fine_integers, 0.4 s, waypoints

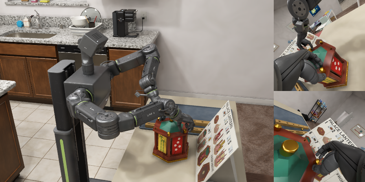R 608 -143 173, 10 5 -99, 86 50 11, 25, tips 13 20 104, 20 58 106, 5 58 106, -8 35 52, -18 34 46. L 459 -58 176, 8 -3 -100, -77 64 -8, 23, tips 12 -22 104, 20 -57 105, 5 -58 105, -8 -35 51, -18 -33 46. Base. Camera 678 -1396 979, -22 88 -43, 97 24 -2
60815,-14296,17254,15341,26700,1489,2505,1260,2017,10406,2039,5797,10569,532,5767,10586,-811,3500,5189,-1825,3427,4594,45933,-5825,17576,-13089,27943,-936,2321,1204,-2151,10416,2017,-5704,10536,472,-5760,10512,-828,-3477,5150,-1787,-3293,4605,0,0,0

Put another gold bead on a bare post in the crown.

60567,-14431,18660,15381,26768,1377,2959,1265,1773,10413,2037,5828,10568,532,5756,10485,-812,3504,5353,-1727,3226,4907,45426,-5401,19259,-13191,28172,-612,2392,1217,-2098,10418,2012,-5714,10534,470,-5785,10510,-828,-3486,5406,-1811,-3319,4755,5,-7,2
